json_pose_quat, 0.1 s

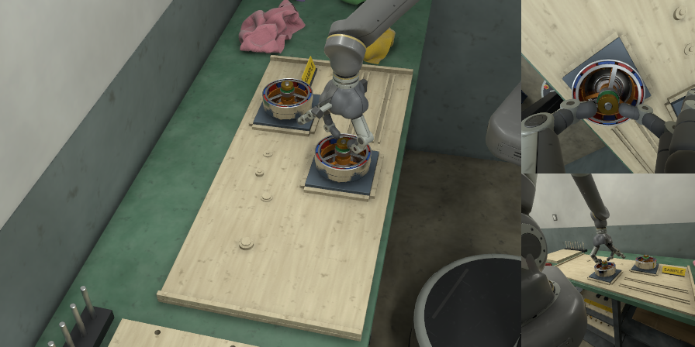R 454 285 114, 0 0 -100, 97 -23 0, 32, tips 0 -29 158, 30 123 158, 0 27 160, -30 125 157. Camera -224 1376 1174, 49 -56 -67, -78 -62 -6
{"arm": {"position": [0.454, 0.285, 0.114], "rotation": [0.000, -0.786, -0.619, 0.000], "gripper": 0.032, "thumb": [0.000, -0.029, 0.158], "index": [0.030, 0.123, 0.158], "middle": [0.000, 0.027, 0.160], "ring": [-0.030, 0.125, 0.157]}}

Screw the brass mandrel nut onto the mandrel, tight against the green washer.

{"arm": {"rotation": [0.000, -0.616, -0.788, 0.000], "gripper": 0.033, "index": [0.030, 0.125, 0.156]}}
